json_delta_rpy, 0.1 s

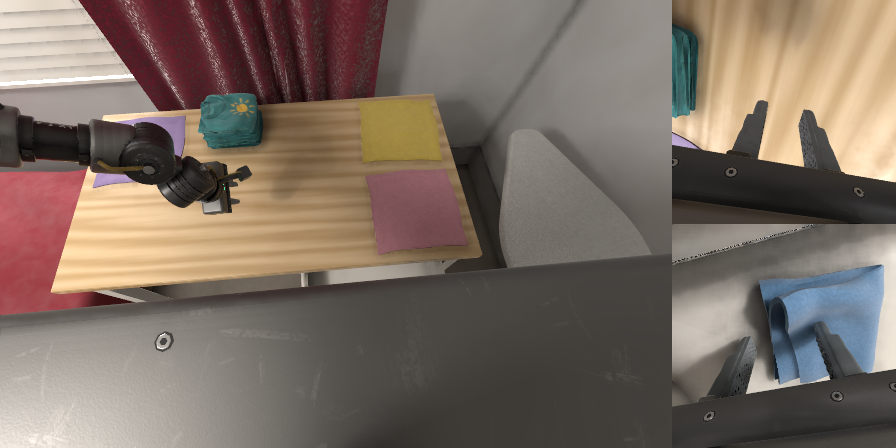R 194 -201 718, 7 24 -97, 0 97 24, 60. L 508 220 961, 41 -10 -91, -91 -2 -40, 33. Base. Camera 109 -5 1615, 40 -4 -91, -9 -100 0

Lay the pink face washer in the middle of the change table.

{"right": {"position": {"x": -0.2, "y": 0.4, "z": 8.3}, "rotation": {"roll": -0.6, "pitch": -1.0, "yaw": -0.1}}}
